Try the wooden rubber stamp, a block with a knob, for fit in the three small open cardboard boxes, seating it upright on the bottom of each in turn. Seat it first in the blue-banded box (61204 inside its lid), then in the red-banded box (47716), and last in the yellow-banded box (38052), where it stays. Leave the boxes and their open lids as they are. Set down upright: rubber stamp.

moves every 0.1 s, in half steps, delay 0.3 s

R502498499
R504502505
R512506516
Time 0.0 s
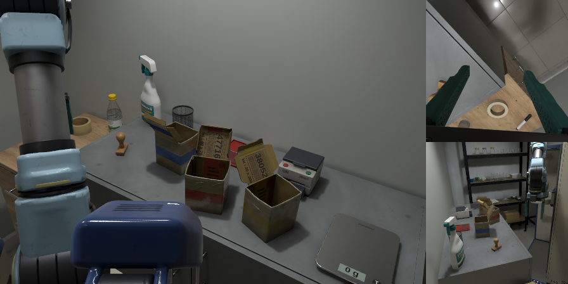C531 R394628467500600500403500475080e433527394

R527512534500504500500
R541518554500510500500
R551526570500514500500
R558530579500516500500
R562532581501518502500
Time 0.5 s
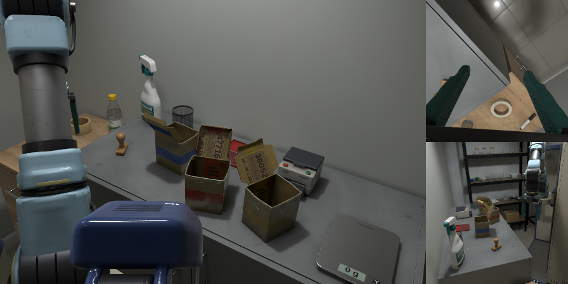C531 R400631474500600500402500478080e434530399

R562532584501520502500
R561530582500520500500
R561532582500520500500
R558530579502518499500
R556528573502514499500
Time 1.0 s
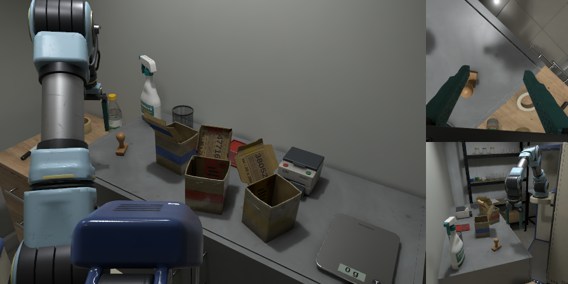C531 R415639496500600500400500495080e438544415

R543520557501508502500
R531514539501504502500
R513506520
R505502506
hold
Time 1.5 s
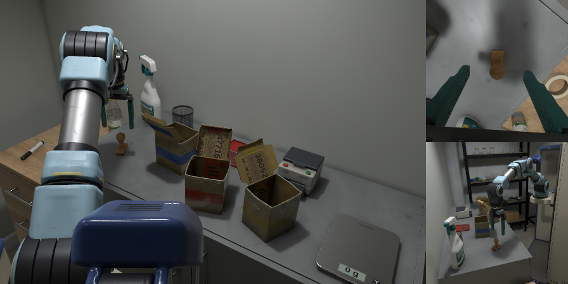C531 R428646513500600499400500506080e442560427

hold
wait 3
R499496498
hold
hold
R500498500500502500464
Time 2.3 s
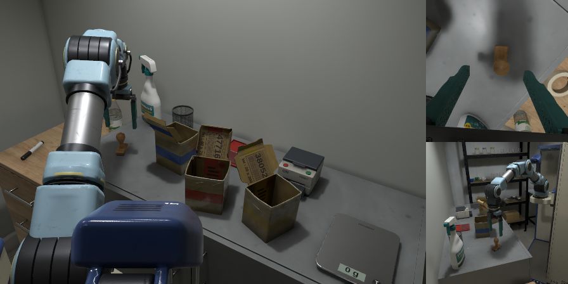C531 R429646514500600500400500506080e442561427

R497500502
R492508506
R492524509
R493538508
R495550504
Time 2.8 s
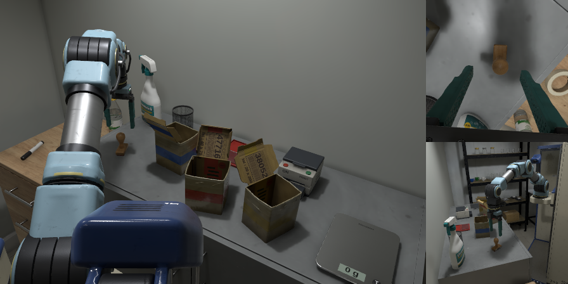C531 R428647514500600500400500507061e442562428

R498554501
R502544499
R502526499
R500510497
hold
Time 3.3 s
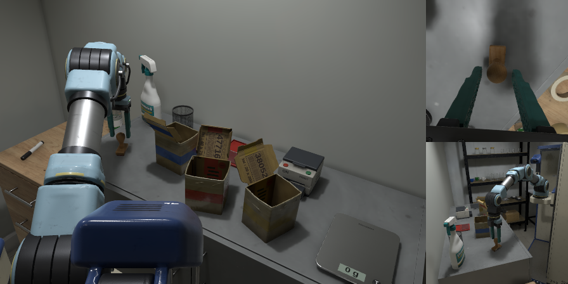C531 R427659516500600500400500507044e441569431

hold
R500498500
R500498500500500500481
hold
hold
hold
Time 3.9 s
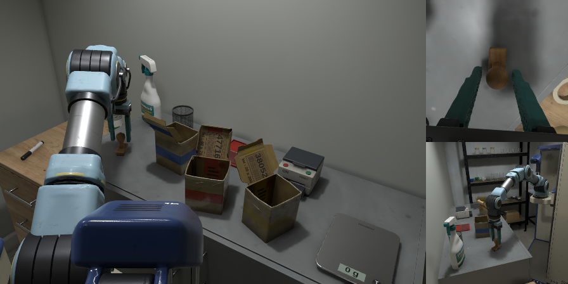C531 R427661516500600500400500507044e441569431

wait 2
R502496499500500500493
R500484500500500500504
R503468500502496499500
R513444500502484499500
R527428499500468500500
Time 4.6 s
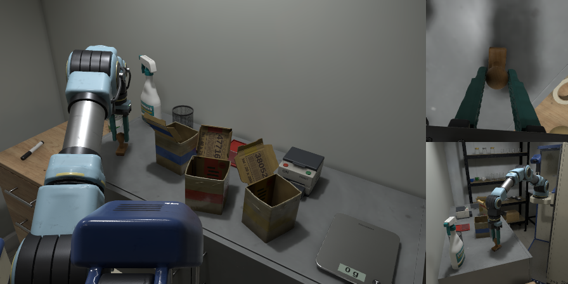C531 R427661516500600500400500506031e441569431

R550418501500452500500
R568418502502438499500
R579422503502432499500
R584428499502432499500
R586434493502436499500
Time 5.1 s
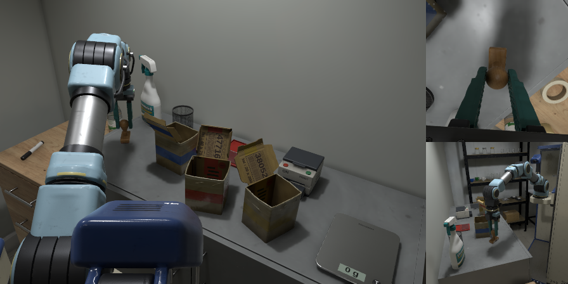C531 R435644516501600501402501479031e448561428

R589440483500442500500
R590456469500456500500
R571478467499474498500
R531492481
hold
